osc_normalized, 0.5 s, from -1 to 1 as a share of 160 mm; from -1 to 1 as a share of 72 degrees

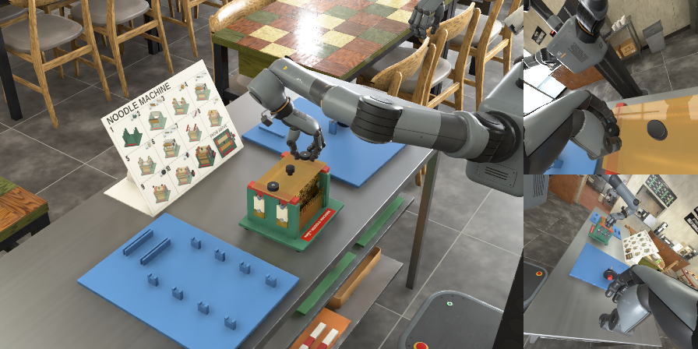R 469 -358 280, -1 -1 -100, 33 94 -1, 31, tips 17 23 123, 26 70 125, 6 70 125, -15 70 121. L 501 318 166, 0 -2 -100, 82 58 -1, 23, tips 17 -28 123, 25 -67 125, 6 -67 125, -14 -62 121. Base. Camera -263 1582 1172, 47 -66 -59, -81 -58 0

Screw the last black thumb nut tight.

[0.000, 0.000, 0.000, 0.000, 0.000, 0.000, 0.36, 0.000, 0.000, 0.000, 0.000, 0.000, 0.000, 0.000, 0.000, 0.000, 0.000, 0.000, 0.000, 0.003, -0.004, 0.001, 0.005, 0.013, 0.742, 0.27, 0.000, 0.053, 0.002, 0.001, -0.041, 0.003, 0.000, -0.045, 0.002, -0.006, -0.065, 0.000, 0.000, 0.000, -0.001]
